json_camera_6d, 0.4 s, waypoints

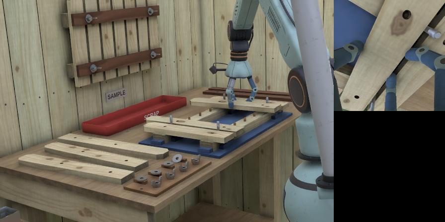R 255 -35 1771, 2 97 25, 59 -21 78, 61, tips 0 -50 147, 26 19 145, -27 19 145. Base. Camera 467, -6 -97 -24
{"arm": {"position": [0.255, -0.035, 1.771], "rotation": [-0.809, -0.129, 0.573, 0.587, -0.210, 0.782], "gripper": 0.061, "thumb": [0.000, -0.050, 0.147], "index": [0.026, 0.019, 0.145], "middle": [-0.027, 0.019, 0.145]}, "base": [0.000, 0.000, 0.000]}

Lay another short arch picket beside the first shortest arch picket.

{"arm": {"position": [0.255, -0.041, 1.769], "rotation": [-0.809, -0.129, 0.573, 0.587, -0.209, 0.782], "gripper": 0.067, "thumb": [0.000, -0.051, 0.147], "index": [0.029, 0.020, 0.145], "middle": [-0.030, 0.020, 0.145]}, "base": [0.000, 0.000, 0.000]}
